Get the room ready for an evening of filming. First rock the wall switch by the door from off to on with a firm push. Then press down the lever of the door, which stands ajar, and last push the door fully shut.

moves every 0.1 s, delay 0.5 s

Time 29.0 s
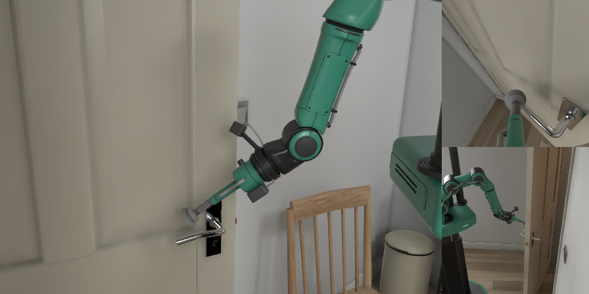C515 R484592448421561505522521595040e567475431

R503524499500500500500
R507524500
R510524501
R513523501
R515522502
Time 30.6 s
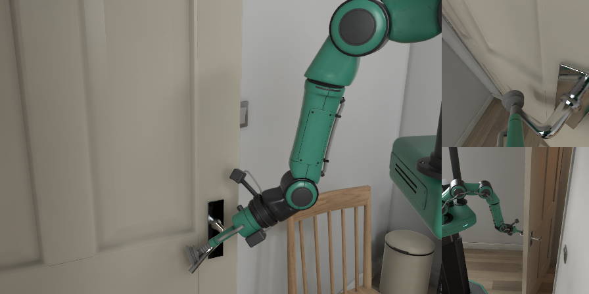C515 R484616450420559506522520595040e560498436

R490508536500503500500
R489508534500503500500
R489508532500503500500
R488508532500503501500
R486508532500503501500
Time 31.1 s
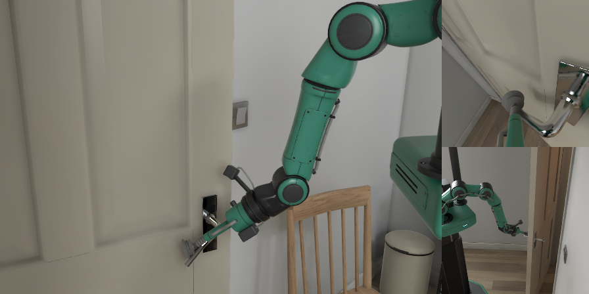C515 R479616461419559508524521595040e560501442

R485508533500503501500
R485508532500504501500
R486508529
R487508524500503500500
R491508519
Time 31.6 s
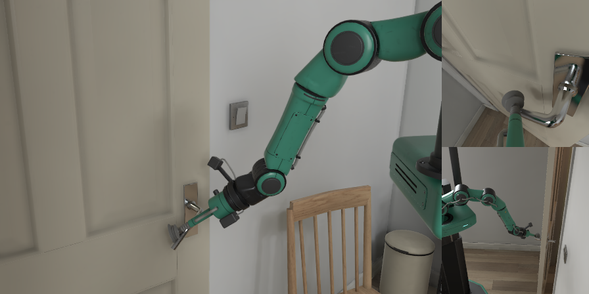C515 R469616478419557511528521594040e560510447

R495508514500502500500
R497508512
R496508511499502500500
R496508511
R497507510500502501500
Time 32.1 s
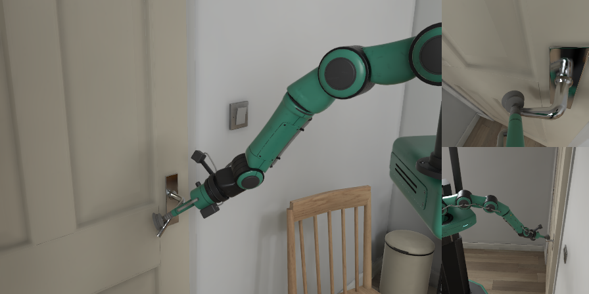C515 R458616493418556515531521593040e560521450

R500507508
R503505506500501500500
hold
R506503502
R506502502
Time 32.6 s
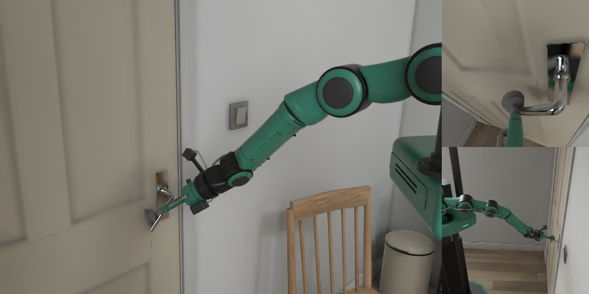C515 R454617497418556516533522592040e560527451

R503497499
R499491497
R496484495
R496480494
R497477496
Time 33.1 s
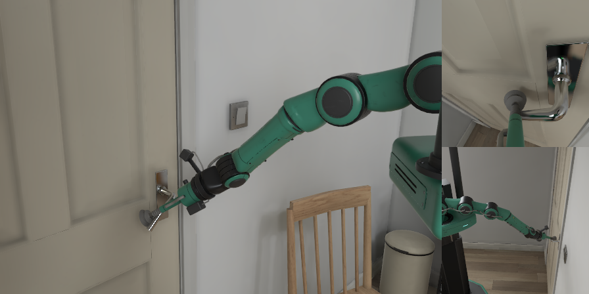C515 R452617499418555517534521592040e560530450

R498476498
R500475500
R501473502
R502470502
R505470500
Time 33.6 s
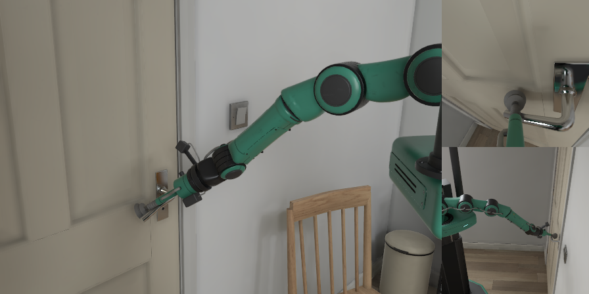C515 R449609497418555517534522592040e558521449

R515470496
R525472492
R533472489
R537474487
R536476488
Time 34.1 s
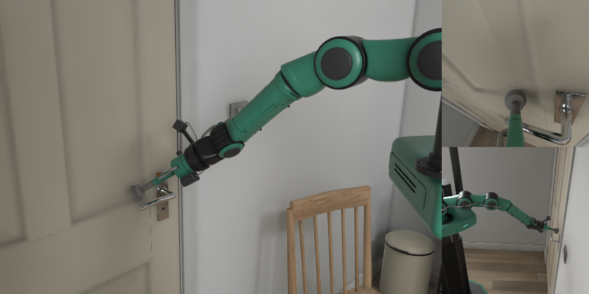C515 R449596498418555517534522592040e558508450

R531480490
R524486493
R516490495
R508495496
R503497498
